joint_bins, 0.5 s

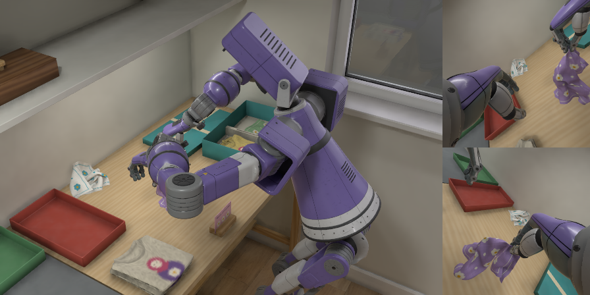R joints 119 28 -101 112 50 -60 71, 511 37 177, 5 6 -100, 89 45 7, 0, tips 15 39 125, 21 50 126, 3 48 124, -13 47 122. L joints 140 78 -118 131 59 -54 53, 467 247 209, 6 -2 -100, -98 20 -6, 46, tips 15 -16 125, 21 -77 126, 4 -77 126, -13 -78 122. Torso joints 425. Base. Camera -444 1368 1281, 41 -73 -55, -87 -49 0

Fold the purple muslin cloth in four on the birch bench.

112 149 116 113 122 162 94 1 128 128 128 128 128 128 128 128 128 128 128 128 105 102 126 136 83 114 194 123 128 128 128 128 128 128 128 128 128 128 128 128 128 128 128 128
